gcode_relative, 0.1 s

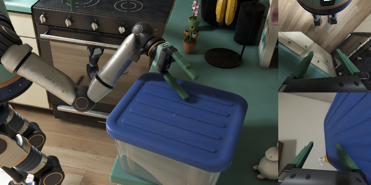R 446 -647 245, 7 -95 -29, -1 29 -96, 80. L 346 -33 270, 0 0 -100, 0 100 0, 80. Camera -68 -1200 807, 42 66 -62, 85 -52 2

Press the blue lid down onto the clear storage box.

T1 G91 G1 X0.3 Y-0.4 Z-3.4
T2 G91 G1 X0.0 Y0.1 Z0.0
